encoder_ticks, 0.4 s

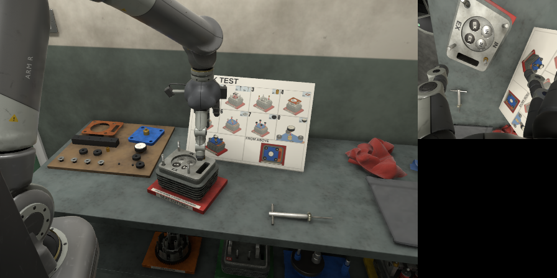R joints 28 20 -22 103 -10 69 -58, 417 -374 181, 1 0 -100, 97 -25 1, 149, tips 0 -88 178, 30 125 157, 0 84 180, -30 125 157. Torso joints 710. Base. Camera -328 -270 622, 85 -14 -52, -16 -99 0
2369,2271,1799,3223,1931,2828,1388,149,0,-88,178,30,125,157,0,84,180,-30,125,157,710,0,0,2048

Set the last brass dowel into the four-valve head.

2367,2264,1798,3220,1924,2840,1388,141,0,-80,176,30,124,158,0,78,178,-30,124,157,710,0,0,2048
